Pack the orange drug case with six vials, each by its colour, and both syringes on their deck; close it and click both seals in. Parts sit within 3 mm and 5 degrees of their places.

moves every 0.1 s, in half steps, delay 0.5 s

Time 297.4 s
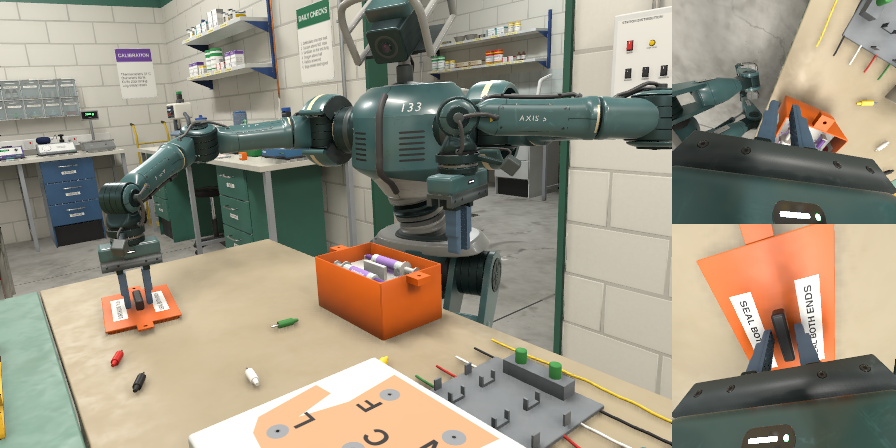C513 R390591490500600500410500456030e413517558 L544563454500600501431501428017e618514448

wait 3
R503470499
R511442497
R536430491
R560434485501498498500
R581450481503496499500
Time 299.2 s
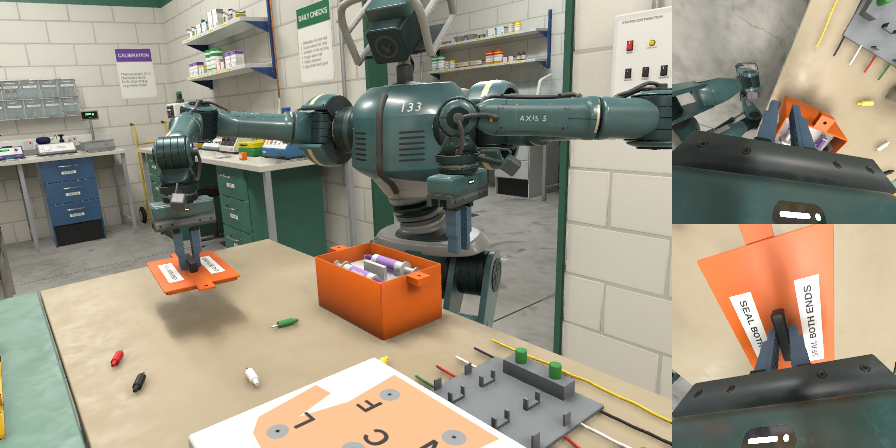C513 R426570481500600500412500452015e416504553 L544563454500600501431501428017e618514448

R598478477498496499500e540478449
R598476477498494499500
R598476477
R596478476501496498500
R596478476500496500500
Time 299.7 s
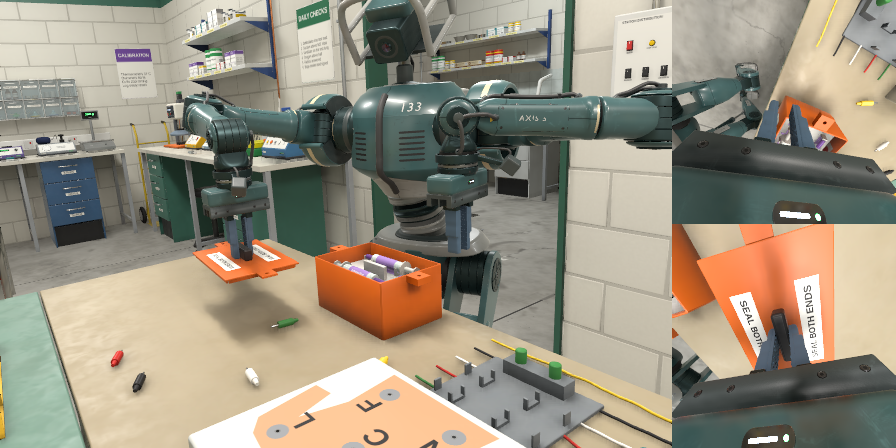C513 R451564475499600500414500449015e421501543 L544563454500600501431501428017e618514448

R592482478500496500500
R584488480500496500500
R555508486
R527524493
R508520498
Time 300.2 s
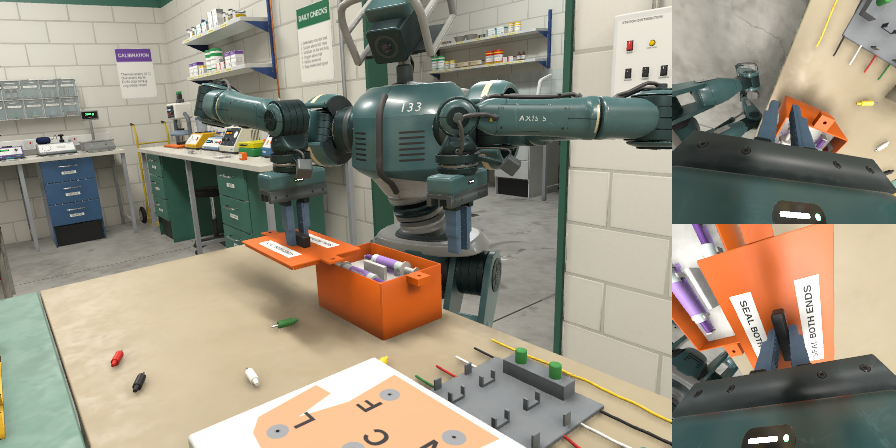C513 R478558468500600500416500445015e434496528 L544563454500600501431501428017e618514448

R503506499
hold
hold
R515504506501500503500
R530508513500500504500
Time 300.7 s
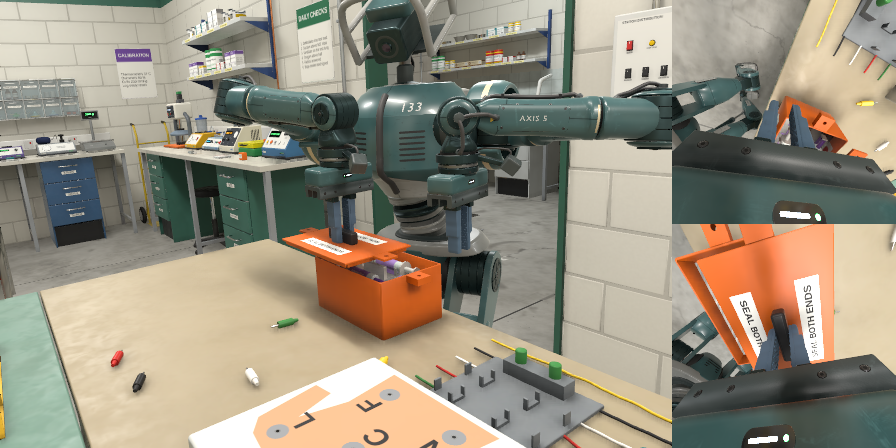C513 R496559464500600501418500443015e446497519 L544563454500600501431501428017e618514448

R539510516500500507500
R539510516500502507500
R533510515501502505500
R526508511
R518510506501500503500
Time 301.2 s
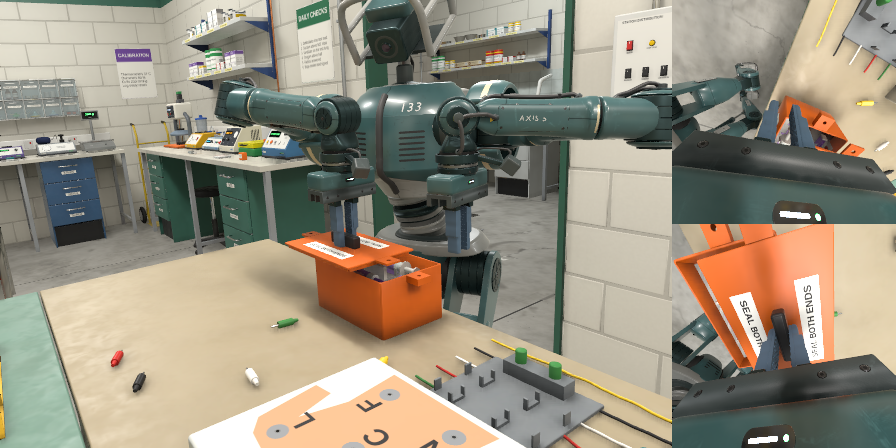C513 R499560465499600501418499443015e448496517 L544563454500600501431501428017e618514448

R509514501
R510510499
R513504498
R508502498499500497500
R504504498
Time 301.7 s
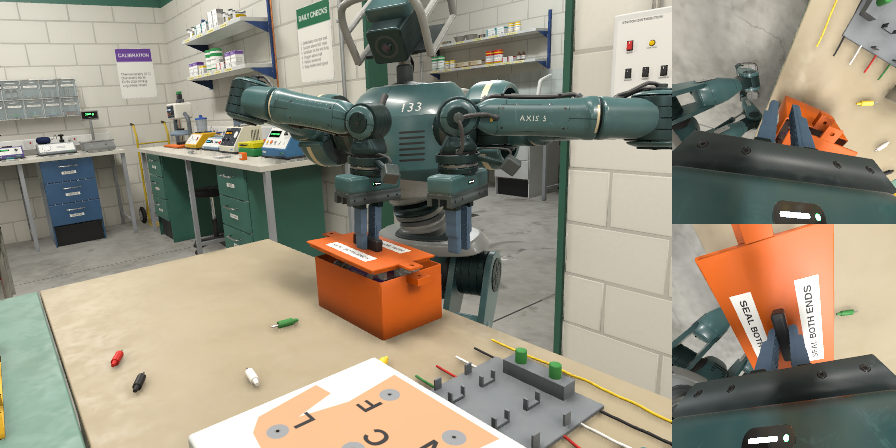C513 R507563468494600501417496444015e454496514 L544563454500600501431501428017e618514448

R502506497499500495500
R501508498500500493500
R499506497500500493500
R499506497500500493500
R498506499499500495500
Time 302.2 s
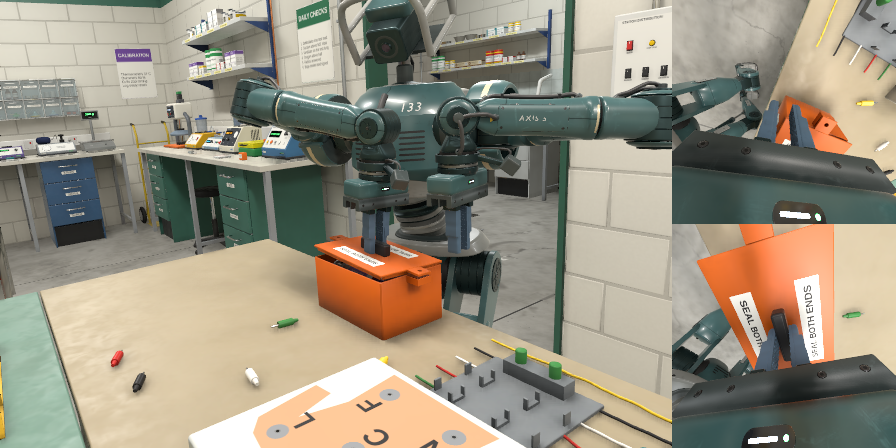C513 R510565468493600501417495444015e455497513 L544563454500600501431501428017e618514448

R497506498499500495500
hold
hold
R498502499502500501511
hold
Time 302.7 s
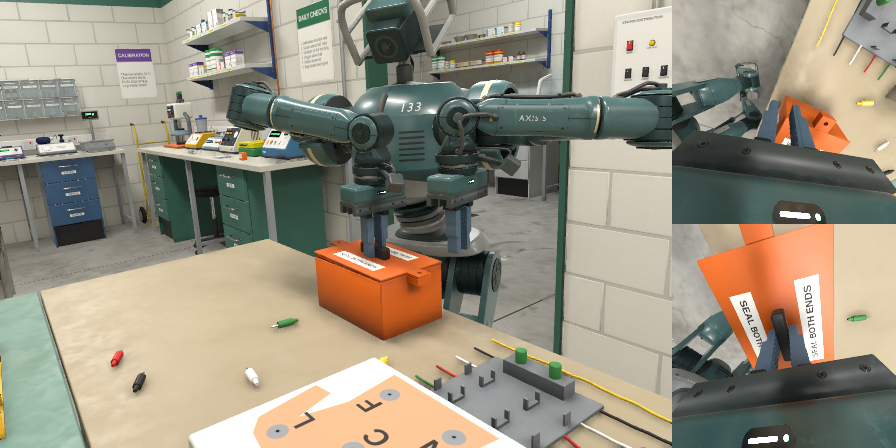C513 R509567468499600501417500444015e453499514 L544563454500600501431501428017e618514448

hold
hold
R501496503
R500472500
R496448500e498466511 L500502496500500500510
